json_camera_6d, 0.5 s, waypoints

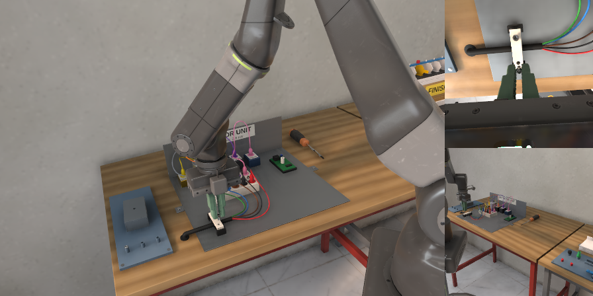R -11 149 789, 9 89 45, 93 -24 28, 8. Base. Camera 1333, -10 -88 -46
{"arm": {"position": [-0.011, 0.149, 0.789], "rotation": [-0.359, -0.396, 0.845, 0.929, -0.242, 0.281], "gripper": 0.008}, "base": [0.000, 0.000, 0.000]}

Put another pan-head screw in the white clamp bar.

{"arm": {"position": [-0.012, 0.159, 0.793], "rotation": [-0.359, -0.397, 0.845, 0.929, -0.241, 0.281], "gripper": 0.000}, "base": [0.000, 0.000, 0.000]}
